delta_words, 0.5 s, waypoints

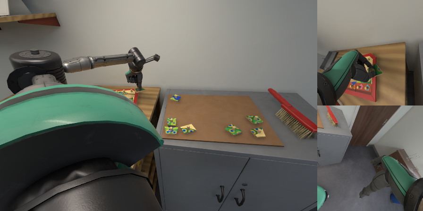R 398 156 -206, 0 100 -1, 87 0 50, 96, tips 15 -12 123, 21 106 124, 4 106 125, -13 107 122, -28 104 102. L -138 369 679, 0 100 0, 45 0 -89, 1, tips 15 -34 124, 16 -56 126, 6 -44 67, -10 -41 60, -21 -41 55. Base. Head 60 35. Camera 1360, -4 60 80, 100 7 0

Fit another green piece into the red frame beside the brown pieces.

R right 0t500500500i500500500r500500500 L left 126 up 1 near 6 cw 12 close 1t501494498i501508497m500500500r500500500l500500499 B500500500 E500500
